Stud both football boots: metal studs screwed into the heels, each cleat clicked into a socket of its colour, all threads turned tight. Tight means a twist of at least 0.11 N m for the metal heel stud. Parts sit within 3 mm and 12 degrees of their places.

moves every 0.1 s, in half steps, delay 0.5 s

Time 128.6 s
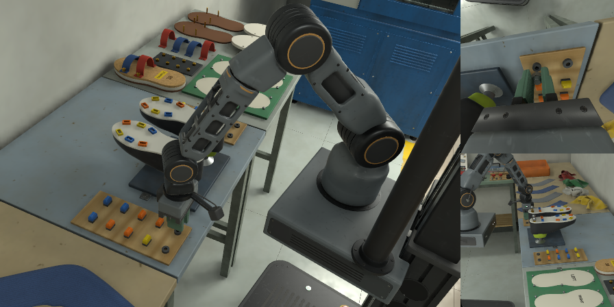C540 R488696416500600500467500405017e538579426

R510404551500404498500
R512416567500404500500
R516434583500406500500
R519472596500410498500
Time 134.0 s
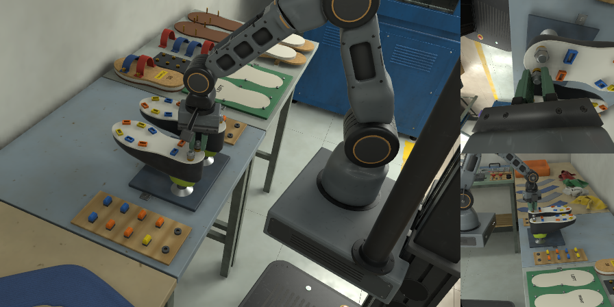C540 R496669455500600500401500515017e560564442

R500502498500564500500
R500502498500544500500
R500502498500524500500
R500502498500508500500
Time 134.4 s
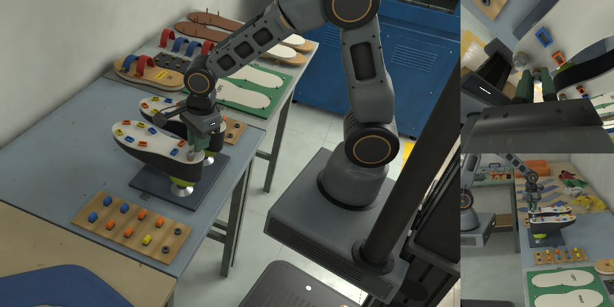C540 R496669455500600500447500585017e560564442

hold
hold
R500500500500500500500
hold
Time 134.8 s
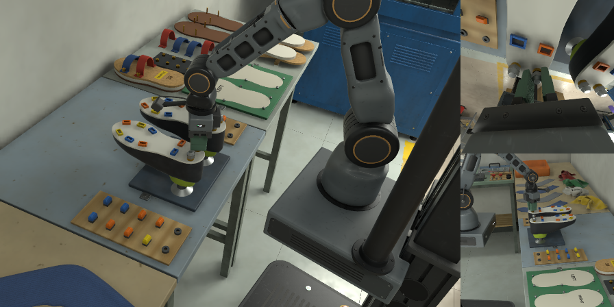C540 R496669455499600500495500600017e560564442

hold
hold
R500500500500500500510
R500500500500500500507
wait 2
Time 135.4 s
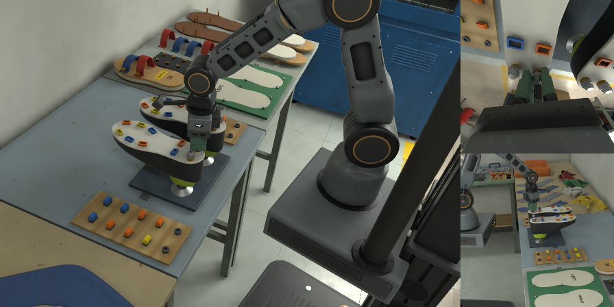C540 R496669455499600500500500600017e560564442

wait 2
R500500500500498500500
R500500500500476500500
R498500500500450500500
R498500500500424500500
R500502500500404500500
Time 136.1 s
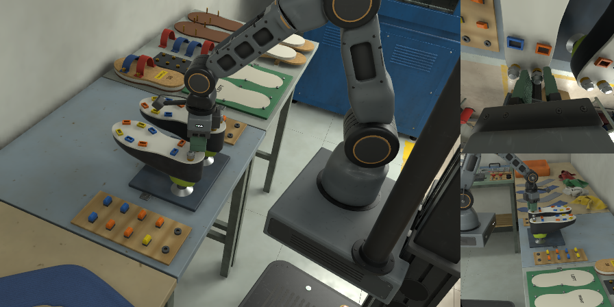C540 R496669455499600500500500600024e560564442

R502500500498394500500
R500500500498392500500
R500500500500392500500
R500500500500392500500
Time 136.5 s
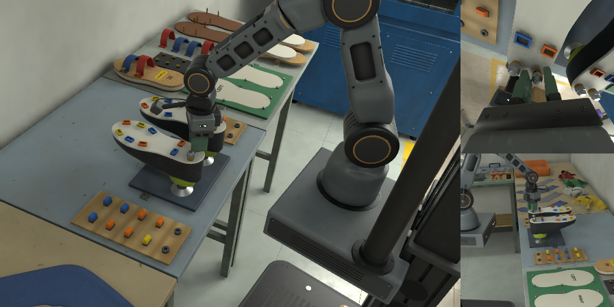C540 R496669455499600500473500596024e560564442

R500500500500392500500
R500500502498392500500
R500500500498394499500
R500500500500392500500
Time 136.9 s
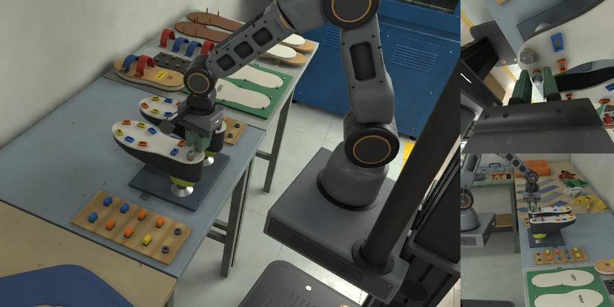C540 R496669455500600499417500556024e560564442

R500500500500392500500
R500500500500392500500
R500500500498390500500
R500500500498394500500
